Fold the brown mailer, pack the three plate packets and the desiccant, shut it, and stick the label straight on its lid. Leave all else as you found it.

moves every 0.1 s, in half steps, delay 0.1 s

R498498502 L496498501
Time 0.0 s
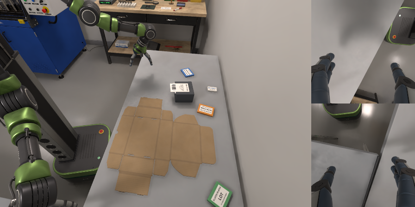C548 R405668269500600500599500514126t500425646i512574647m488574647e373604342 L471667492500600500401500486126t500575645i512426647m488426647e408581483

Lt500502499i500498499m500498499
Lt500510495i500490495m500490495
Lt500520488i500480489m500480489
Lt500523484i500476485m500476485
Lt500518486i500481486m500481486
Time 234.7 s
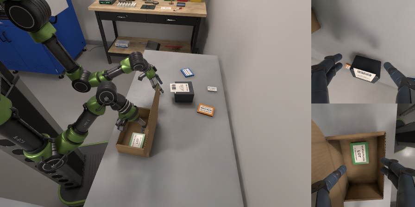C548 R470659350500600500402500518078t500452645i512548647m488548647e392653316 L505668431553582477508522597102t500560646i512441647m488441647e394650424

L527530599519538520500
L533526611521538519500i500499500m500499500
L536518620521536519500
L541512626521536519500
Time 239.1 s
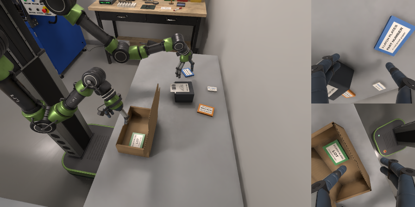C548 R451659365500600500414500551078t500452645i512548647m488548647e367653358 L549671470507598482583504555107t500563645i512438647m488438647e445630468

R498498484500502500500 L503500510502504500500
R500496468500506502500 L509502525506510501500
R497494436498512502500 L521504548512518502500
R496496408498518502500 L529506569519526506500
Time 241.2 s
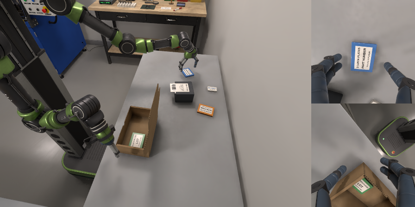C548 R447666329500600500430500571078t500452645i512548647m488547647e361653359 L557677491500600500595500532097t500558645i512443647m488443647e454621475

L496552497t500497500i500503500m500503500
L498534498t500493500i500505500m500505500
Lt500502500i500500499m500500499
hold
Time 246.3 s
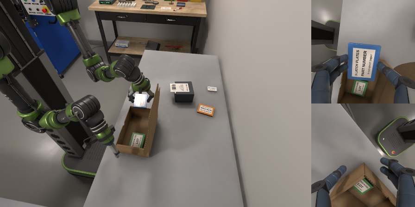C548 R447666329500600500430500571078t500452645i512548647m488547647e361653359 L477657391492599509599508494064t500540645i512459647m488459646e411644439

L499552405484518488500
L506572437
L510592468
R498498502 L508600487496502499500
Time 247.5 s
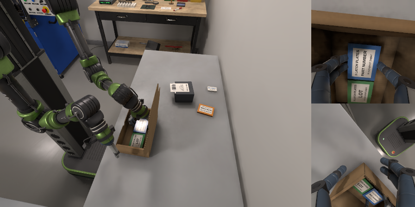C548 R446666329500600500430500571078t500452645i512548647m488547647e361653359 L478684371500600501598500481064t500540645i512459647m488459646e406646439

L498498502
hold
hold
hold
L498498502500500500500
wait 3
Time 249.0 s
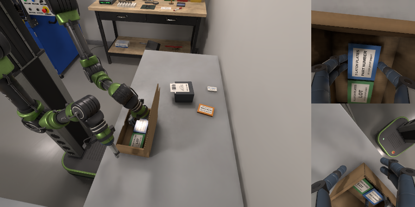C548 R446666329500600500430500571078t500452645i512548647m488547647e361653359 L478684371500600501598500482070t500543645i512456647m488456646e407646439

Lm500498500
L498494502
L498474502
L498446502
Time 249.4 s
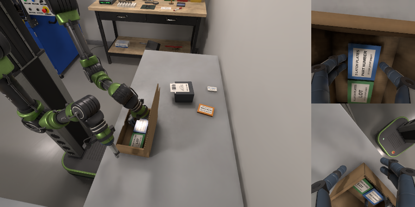C548 R446666329500600500430500571078t500452645i512548647m488547647e361653359 L478684371500600501598500482076t500547645i512454647m488454646e407646439

L496410503
L492386503
L488384502
L484402504
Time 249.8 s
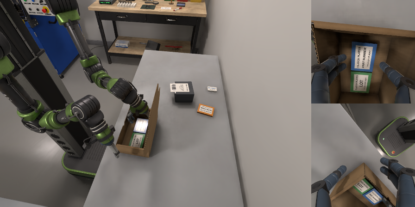C548 R447666329500600500430500571078t500452645i512548647m488547647e361653359 L477673371500600500598500482076t500547645i512454647m488454646e408645438

L486436504500500500500
hold
hold
hold
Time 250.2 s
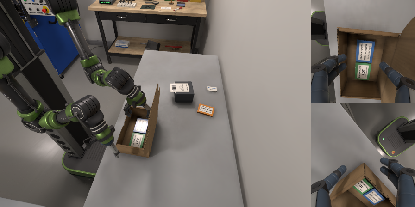C548 R446666329500600500430500571078t500452645i512548647m488547647e361653359 L475660372500600500598500482077t500547645i512454647m488454646e410643435

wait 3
L499498504
hold
hold
L499500504
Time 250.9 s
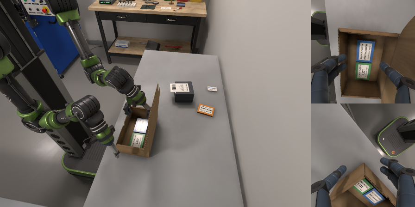C548 R446666329500600500430500571078t500452645i512548647m488547647e361653359 L475660372500600500598500482077t500547645i512454647m488454646e410643435

hold
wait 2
L500496518500494500500t500505500i500496500m500496500
L501492538500488500500t500513500i500487500m500487500
L504486572498476502500t500515500i500485500m500485500
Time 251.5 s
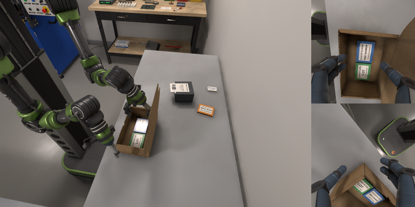C548 R446666329500600500430500571078t500452645i512548647m488547647e361653359 L476660373500600500599500483082t500550645i512451647m488451646e410643435

L508480602499466504500
L515478625499456504500
L520478636499452504500
L527480642501450506500
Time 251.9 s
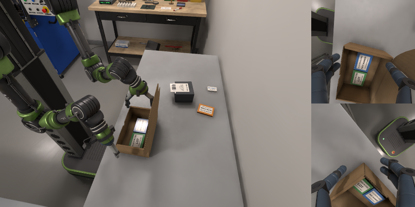C548 R446666329500600500430500571078t500452645i512548647m488547647e361653359 L477657388498600499600502501107t500563645i512438647m488438646e409645440

L531482641501450506500
L537484640503450506500
L543488638503450506500
L548494635503450506500
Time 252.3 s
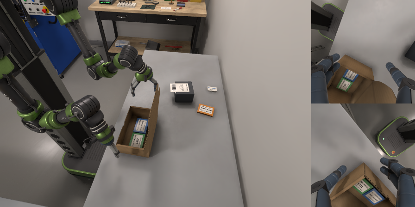C548 R447666329500600500430500571078t500452645i512548647m488547647e361653359 L483654410496600498596505528108t500563645i512438647m488438646e410647447

L554496632503450506500
L558502629503450504500
L563506627503452504500
L569512624503452504500
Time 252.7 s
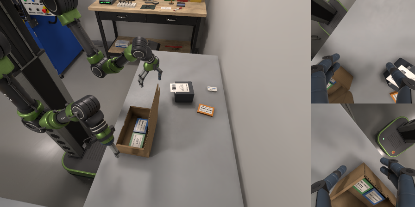C548 R447666329500600500430500571078t500452645i512548647m488547647e361653359 L491654431493600497584508553108t500563645i512438647m488438646e415646452

L573516621503450504500
L579522619502450502500
L584526616504450499500
L588532611504450497500
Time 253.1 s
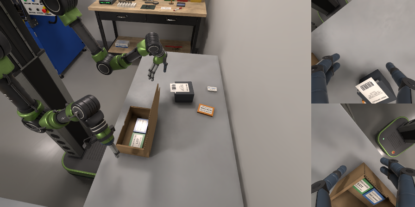C548 R447666329500600500430500571078t500452645i512548647m488547647e361653359 L503657450492600496567509574108t500563645i512438647m488438646e423644456

L591538607503450496500
L592546597503452494500
L590548587505456493500
L576542568505464493500
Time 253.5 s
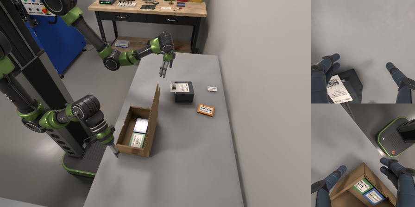C548 R447666329500600500430500571078t500452645i512548647m488547647e361653359 L518663466494600495545507589108t500563645i512438647m488438646e432639461

L557532549503474494500
L534520526501484496500
hold
L504502503
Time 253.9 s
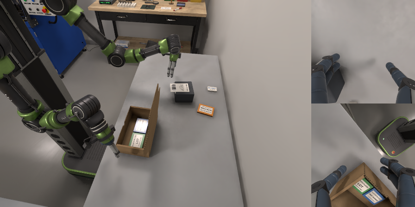C548 R447666329500600500430500571078t500452645i512548647m488547647e361653359 L527669474497600496531505595108t500563645i512438647m488438646e439635464

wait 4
L498498498
hold
hold
R498494500 L498494498
R498482500e502482500 L498480498e500482498
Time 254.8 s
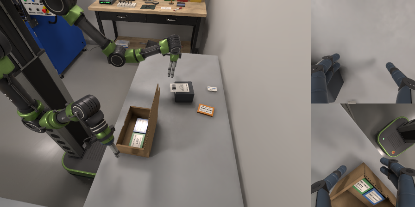C548 R447666329500600500430500571078t500452645i512548647m488547647e361653359 L528669474497600496531505595108t500563645i512438647m488438646e440634464

R498462500e504464499 L498462500e500464500
R498444500e504448499 L498442500e502448500
R498434500e508444499 L496434501e502442500
R498434500e508444499 L496434501e502442500
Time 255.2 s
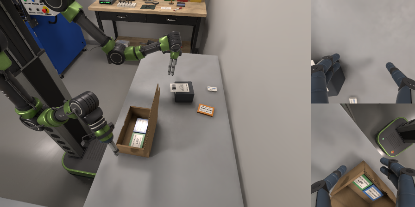C548 R447660329500600500430500571078t500452645i512548647m488547647e361649359 L528663474497600496531505595108t500563645i512438647m488438646e440630464

R498442500e504444499 L498442500e502442500
R498458500e496448501 L500458500e500448500
hold
L498490500
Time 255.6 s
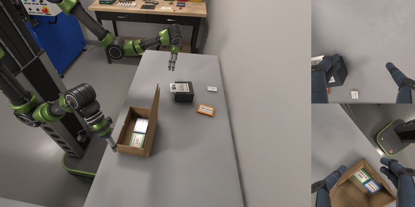C548 R447652329500600500430500571078t500452645i512548647m488547647e362640359 L528655474497600496531504595108t500563645i512438647m488438646e440621464

hold
hold
hold
B506501493
B516503479
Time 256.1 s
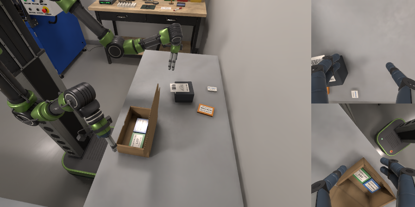C548 R447651329500600500430500571078t500452645i512548647m488547647e361638359 L528654474497600496531505595108t500563645i512438647m488438646e440619464

B529505463
B540506450
B549506440
B553506434
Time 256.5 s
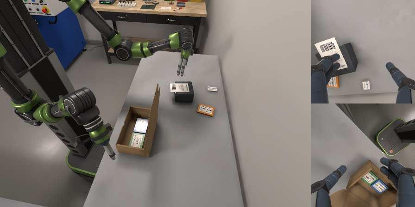C548 R448651319500600500438500579078t500452645i512548647m488547647e366638358 L545654454497600496541505591108t500563645i512438647m488438646e455619456

B552506434
B548506439
B540505448
L490492503500500498500 B530504461
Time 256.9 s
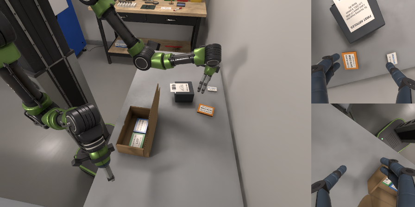C548 R452651302500600500453500588078t500452645i512548647m488547647e377638356 L571655417496600497557505582108t500563645i512438647m488438646e481619435

L492494503 B517503477
hold
hold
hold
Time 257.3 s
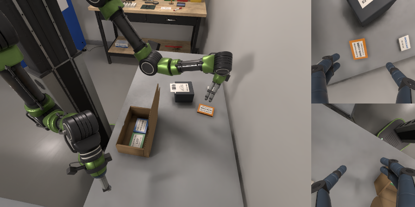C548 R451651296500600500459500591078t500452645i512548647m488547647e380638354 L577654405496600498562504579108t500563645i512438647m488438646e490620425

hold
hold
hold
hold
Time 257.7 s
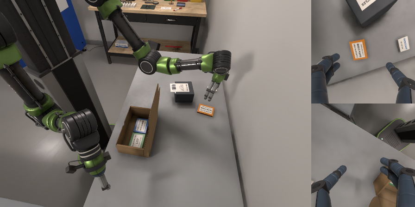C548 R450651297500600500458500591078t500452645i512548647m488547647e380638354 L576654405496600497562504579108t500563645i512438647m488438646e490619425

hold
hold
hold
hold
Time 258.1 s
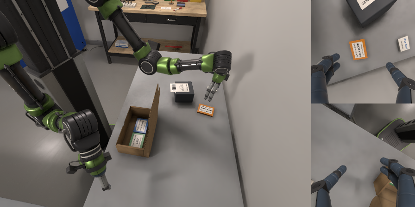C548 R450651297500600500458500591078t500452645i512548647m488547647e380638354 L576654405496600497562504579108t500563645i512438647m488438646e490619425

hold
L497510496500496500500
L495522495500490500500
L490544487502480498500
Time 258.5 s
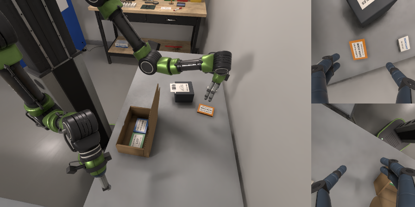C548 R451651297500600500458500591078t500452645i512548647m488547647e380638354 L576655405496600497561504579108t500563645i512438647m488438646e491619425

L488564483502472498500
L485580480503466496500
L485582480503466496500
L486570484505472495500
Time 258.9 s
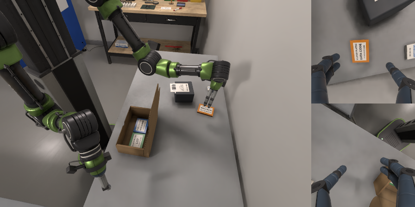C548 R450651297500600500458500591078t500452645i512548647m488547647e380638354 L575665402498600498549503587108t500563645i512438647m488438646e490620424

L488552489504478497500
L491530495
hold
hold
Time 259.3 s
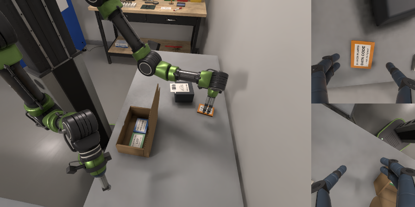C548 R451651297500600500458500591078t500452645i512548647m488547647e380638354 L573673400499600500538500592108t500563645i512438647m488438646e489619423

hold
hold
L496512499t500494500i500505500m500506500
L494530497500498498500
L491550495t500494500i500505500m500506500
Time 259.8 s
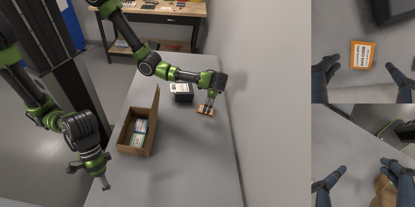C548 R450651297500600500458500591078t500452645i512548647m488547647e380638354 L573674400500600500538500593102t500560645i512440647m488441646e489619422

L492562497t500496500i500505500m500504500
L494556497500498500500t500496500i500503500
L496544499t500490501i500507501m500508501
L498526500t500499500i500501500m500501500
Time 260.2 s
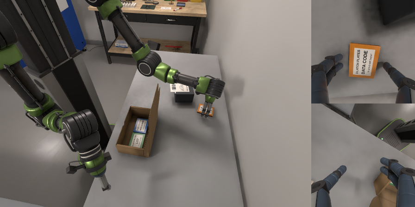C548 R450651297500600500458500591078t500452645i512548647m488547647e380638354 L572683399500600500537500593091t500554645i512445647m488446646e489619422

Lt500502500
hold
Lt500503500m500498500
Lt500503500
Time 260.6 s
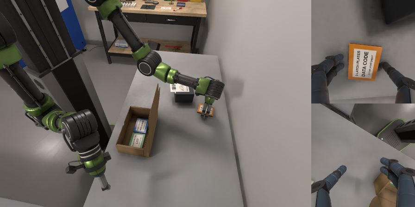C548 R450651297500600500458500591078t500452645i512548647m488547647e380638354 L572685399500600500536501593089t500553646i512447646m488448646e490619422

Lm500497500
Lt500492500i500509500m500509500
Lt500488500i500512500m500512500
Li500513500m500513500
Lt500488500i500513500m500513500
Lt500488500i500513500m500511500
